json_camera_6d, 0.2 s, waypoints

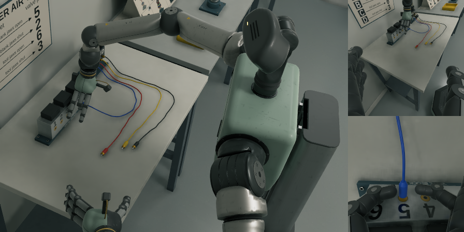R -347 -45 1800, -21 74 64, -21 60 -77, 25, tips 0 -22 129, 23 95 135, 0 20 130, -23 102 130. L -195 213 1192, -24 -40 88, 95 11 31, 126, tips 0 76 145, 23 -74 147, 0 -74 147, -23 -74 147. Base. Camera 1333, 12 -70 -70
{"right": {"position": [-0.347, -0.045, 1.800], "rotation": [0.955, 0.295, -0.029, -0.209, 0.602, -0.771], "gripper": 0.025, "thumb": [0.000, -0.022, 0.129], "index": [0.023, 0.095, 0.135], "middle": [0.000, 0.020, 0.130], "ring": [-0.023, 0.102, 0.130]}, "left": {"position": [-0.195, 0.213, 1.192], "rotation": [0.224, -0.908, -0.355, 0.945, 0.113, 0.306], "gripper": 0.126, "thumb": [0.000, 0.076, 0.145], "index": [0.023, -0.074, 0.147], "middle": [0.000, -0.074, 0.147], "ring": [-0.023, -0.074, 0.147]}, "base": [0.000, 0.000, 0.000]}

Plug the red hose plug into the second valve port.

{"right": {"position": [-0.329, -0.045, 1.773], "rotation": [0.961, 0.256, 0.107, -0.085, 0.638, -0.765], "gripper": 0.025, "thumb": [0.000, -0.022, 0.129], "index": [0.023, 0.099, 0.132], "middle": [0.000, 0.020, 0.130], "ring": [-0.023, 0.103, 0.129]}, "left": {"position": [-0.194, 0.213, 1.192], "rotation": [0.225, -0.907, -0.355, 0.945, 0.114, 0.308], "gripper": 0.126, "thumb": [0.000, 0.076, 0.145], "index": [0.023, -0.074, 0.147], "middle": [0.000, -0.074, 0.147], "ring": [-0.023, -0.074, 0.147]}, "base": [0.000, 0.000, 0.000]}
